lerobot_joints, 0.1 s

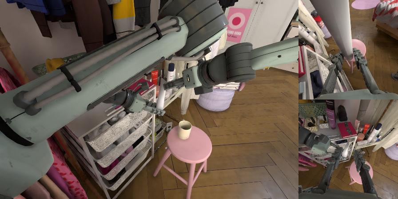R joints 122 14 -126 108 -126 18 -99, 573 150 879, 44 64 -63, 77 -63 -9, 39. L joints 105 -23 137 113 134 85 -141, 590 209 727, 61 -51 -60, -62 -78 3, 31. Torso joints 280. Head 26 38. Camera 146 38 1153, 71 35 -62, 44 -90 0
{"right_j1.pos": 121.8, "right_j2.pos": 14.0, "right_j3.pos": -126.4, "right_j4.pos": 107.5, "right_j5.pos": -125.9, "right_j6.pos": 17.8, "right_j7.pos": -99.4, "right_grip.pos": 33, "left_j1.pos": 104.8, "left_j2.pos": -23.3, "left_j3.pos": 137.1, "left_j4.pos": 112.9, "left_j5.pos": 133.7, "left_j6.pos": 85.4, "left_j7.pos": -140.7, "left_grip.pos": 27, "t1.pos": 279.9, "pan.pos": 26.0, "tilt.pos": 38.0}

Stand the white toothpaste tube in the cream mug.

{"right_j1.pos": 118.0, "right_j2.pos": 11.1, "right_j3.pos": -125.7, "right_j4.pos": 103.2, "right_j5.pos": -127.2, "right_j6.pos": 18.0, "right_j7.pos": -99.4, "right_grip.pos": 29, "left_j1.pos": 104.8, "left_j2.pos": -23.3, "left_j3.pos": 137.1, "left_j4.pos": 112.9, "left_j5.pos": 133.7, "left_j6.pos": 85.5, "left_j7.pos": -140.7, "left_grip.pos": 24, "t1.pos": 280.0, "pan.pos": 26.0, "tilt.pos": 37.9}
